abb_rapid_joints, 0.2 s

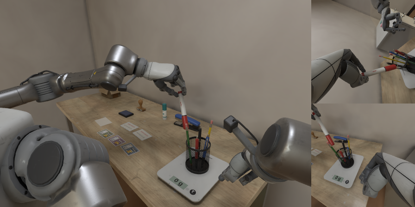R joints -44 41 84 121 -84 98 -151, 174 -544 921, 22 50 -84, 76 -62 -17, 0, tips 22 48 87, 18 52 135, 7 47 80, -11 43 71. L joints 98 -1 -61 94 50 -45 9, 416 -444 1066, 43 -50 -75, 38 85 -35, 3, tips 16 -37 134, 17 -64 135, 7 -48 68, -11 -47 60. Torso joints 557. Camera -180 -421 1255, 93 10 -35, 9 -100 -4
T_ROB_R: MoveAbsJ [-43.7,40.7,84.5,120.5,-83.9,97.8,-150.8], vmax, fine, tool0;
T_ROB_R: g_MoveTo 0.0;
T_ROB_R: Set_thumb [22.5,47.6,86.6];
T_ROB_R: Set_index [18.5,52.0,134.6];
T_ROB_R: Set_middle [6.8,47.3,80.3];
T_ROB_R: Set_ring [-10.8,43.4,71.2];
T_ROB_L: MoveAbsJ [98.2,-0.9,-60.9,94.3,50.1,-44.9,9.4], vmax, fine, tool0;
T_ROB_L: g_MoveTo 3.4;
T_ROB_L: Set_thumb [16.3,-36.7,133.9];
T_ROB_L: Set_index [17.0,-64.1,134.9];
T_ROB_L: Set_middle [7.1,-48.4,67.6];
T_ROB_L: Set_ring [-11.1,-47.1,59.9];
Set_torso [557.4];

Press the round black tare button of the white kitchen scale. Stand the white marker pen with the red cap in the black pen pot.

T_ROB_R: Set_thumb [23.0,47.6,86.6];
T_ROB_R: Set_index [18.3,52.0,135.0];
T_ROB_R: Set_middle [7.1,47.0,81.1];
T_ROB_R: Set_ring [-10.8,43.4,71.1];
T_ROB_L: MoveAbsJ [102.4,-0.4,-63.0,94.4,50.3,-40.7,5.5], vmax, fine, tool0;
T_ROB_L: g_MoveTo 0.0;
T_ROB_L: Set_thumb [16.8,-50.7,129.4];
T_ROB_L: Set_index [19.4,-50.2,130.4];
T_ROB_L: Set_middle [7.0,-48.5,67.6];
T_ROB_L: Set_ring [-11.1,-47.2,59.9];
